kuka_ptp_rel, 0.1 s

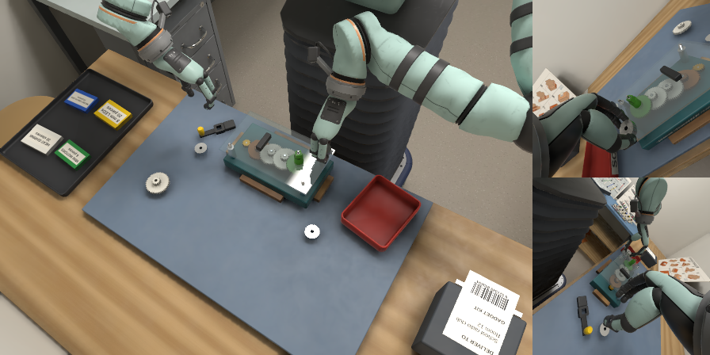R joints 61 71 -71 113 122 -55 -33, 392 -170 959, 0 0 -100, 0 100 0, 35, tips 13 16 105, 18 63 106, 3 63 106. L joints 51 40 -72 132 66 -129 143, 354 90 921, -1 -1 -100, -99 -12 1, 20, tips 14 -22 104, 18 -56 106, 3 -54 105. Torso joints 312. Base. Camera 734 285 1558, -37 -34 -86, -55 83 -10

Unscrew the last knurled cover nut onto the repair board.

R: PTP_REL {A1 0.01, A2 0.01, A3 -0.01, A4 0.04, A5 -0.04, A6 0.02, A7 0.05}
R: GRIP(34.5)
L: PTP_REL {A1 0.10, A2 -0.66, A3 0.38, A4 -0.43, A5 2.65, A6 -2.62, A7 3.81}
L: GRIP(5.1)
